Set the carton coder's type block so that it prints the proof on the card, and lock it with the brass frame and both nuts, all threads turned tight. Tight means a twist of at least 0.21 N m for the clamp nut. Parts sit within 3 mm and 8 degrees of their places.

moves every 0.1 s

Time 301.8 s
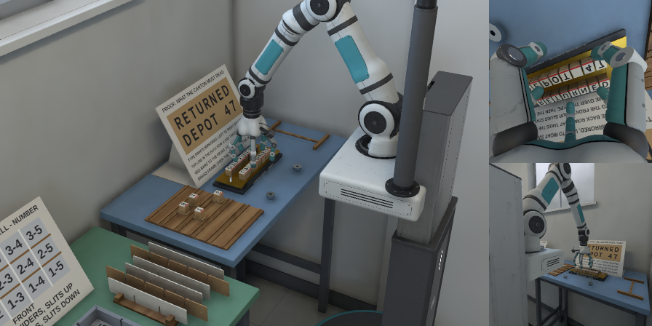C531 R502781739501600500403500525105t500435647i556482647m534547647r465548647l445482647e555638704

R505499489500488501500t500508500i489503500m493490500r507491500l511504500
R506500488500487500500t500508500i489504500m493490500r507491500l511504500
R506500488500486500500t500509500i489504500m493490500r507491500l511504500
R506500488500486500500t500510500i489504500m493490500r507490500l511503500
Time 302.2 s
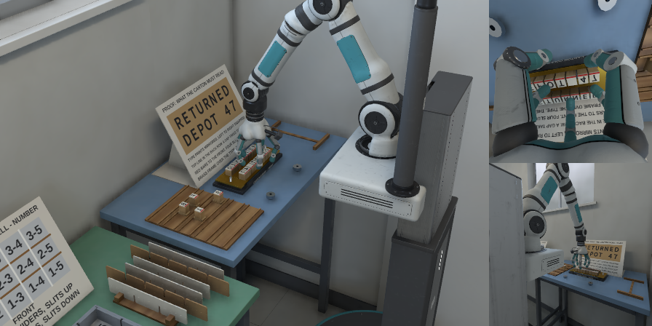C531 R504781734500600501400500505081t500445647i543486647m525535647r473538647l457486647e556636701

R506500488500485500500t500510500i488504500m493490500r507490500l511503500
R507501487499485500500t500511500i488504500m493490500r507490500l511503500
R507501487499485500500t500511500i494502500m497495500r504495500l506502500
R507501487500485500500t500511499i494502499m497496499r504495499l506502499
